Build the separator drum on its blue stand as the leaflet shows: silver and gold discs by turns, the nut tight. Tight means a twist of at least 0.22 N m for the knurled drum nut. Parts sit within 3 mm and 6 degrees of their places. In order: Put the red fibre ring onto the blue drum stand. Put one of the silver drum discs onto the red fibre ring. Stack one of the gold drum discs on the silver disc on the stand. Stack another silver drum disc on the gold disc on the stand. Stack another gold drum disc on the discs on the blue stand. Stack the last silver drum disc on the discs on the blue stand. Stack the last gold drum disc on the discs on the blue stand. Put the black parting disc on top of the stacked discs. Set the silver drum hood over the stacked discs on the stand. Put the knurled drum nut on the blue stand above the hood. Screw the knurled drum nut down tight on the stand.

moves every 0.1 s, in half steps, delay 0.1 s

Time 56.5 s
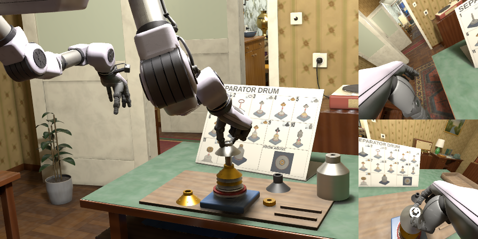C513 R527595594483593533592503540011t514528624i522561626m505545563r488543556l472540551e492532491 L444585696500600500479500402096t515512623i526395624m505394625r484394622l460398603e394531603

R500556500
R500554500
R500540500
R500522500
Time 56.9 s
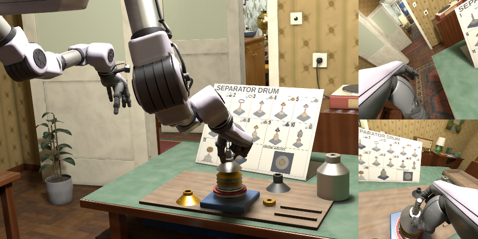C513 R527607594483593533592503540011t514528624i522561626m505545563r488543556l472540551e487536495 L444585696500600500479500402096t515512623i526395624m505394625r484394622l460398603e394531603

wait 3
Rt502509498i499491497
Rt500499500i500499500
R500500500i500501500
hold
R499500498t501500500i500501500
R502496496t500499500i500501500
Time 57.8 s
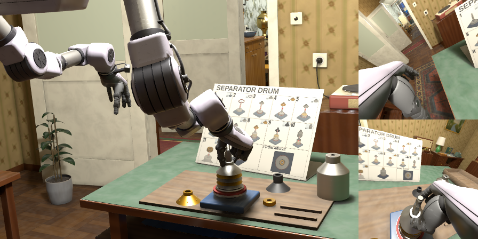C513 R527607594483593534592503539013t514526624i522563626m505545563r488543556l472540551e487536495 L444585696500600500479500402096t515512623i526395624m505394625r484394622l460398603e394531603

R515478477t500495500i500505500m500500501
R527460453t500492500i501510499m500499505r500498505l500499504
R521454427t501494500i501508500m500499506r500499505
R498460420t501498500m500500506r500500506l500499504
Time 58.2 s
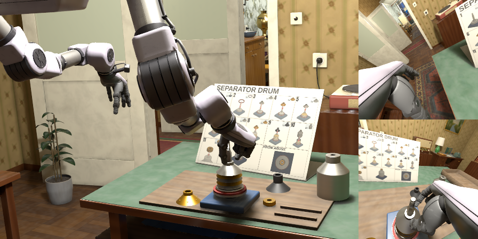C513 R530603590483593533592503539020t514521624i522568626m505545564r488542557l472540552e492531490 L444585696500600500479500402096t515512623i526395624m505394625r484394622l460398603e394531603

R451476440500498500500t500501500i500501500m500500506r500499505l500499504
R409492468m500499505r500499505l500499504
R390518502501498502500t500501500r500499503l500499503
R397536529l500499502
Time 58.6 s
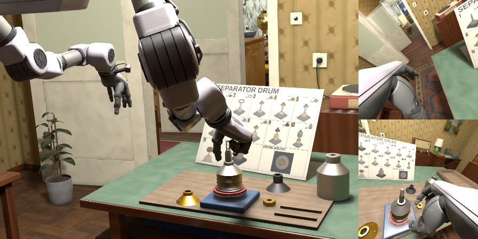C513 R519598577483593533592502540023t515520624i523573626m505543573r489540565l473538558e480525479 L444585696500600500479500402096t515512623i526395624m505394625r484394622l460398603e394531603

R422556553m500500501
R441568568500498500500
R457576576
R464578579500498500500
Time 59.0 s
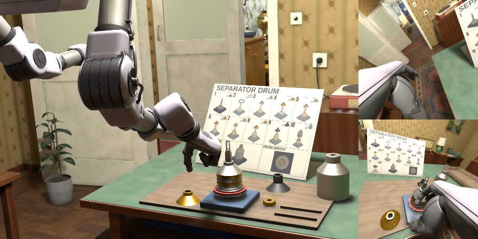C513 R505608587483593533591502541023t515520624i523573625m505543574r489540566l473538559e463533490 L444585696500600500479500402096t515512623i526395624m505394625r484394622l460398603e394531603

R471572571
R478558558500498500500
R487538532
R497522512
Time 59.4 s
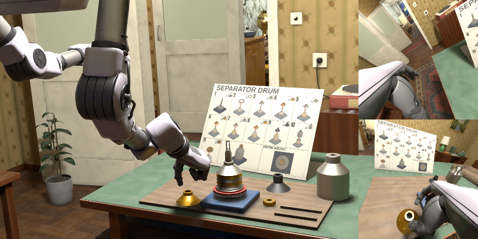C513 R498622601483593533591502542023t515520624i523573626m505543574r489540566l473538560e459542507 L444585696500600500479500402096t515512623i526395624m505394625r484394622l460398603e394531603

hold
R502502499
hold
hold
